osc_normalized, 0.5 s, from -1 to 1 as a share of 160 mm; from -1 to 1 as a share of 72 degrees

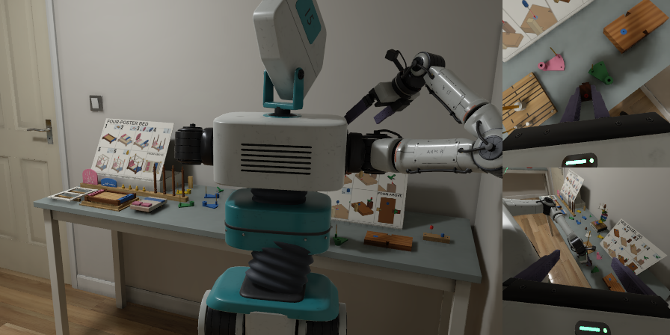R 218 -214 1269, 61 52 -60, 66 -75 3, 128. L 434 -114 840, 33 -29 -90, -65 -76 0, 23. Base. Camera -1085 -113 1435, 96 16 -24, 17 -99 1

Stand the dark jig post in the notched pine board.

[0.000, 0.000, 0.000, 0.000, 0.000, 0.000, -1.00, -0.002, -0.002, 0.357, 0.000, 0.000, 0.000, 1.00, 0.000, 0.000, 0.000]
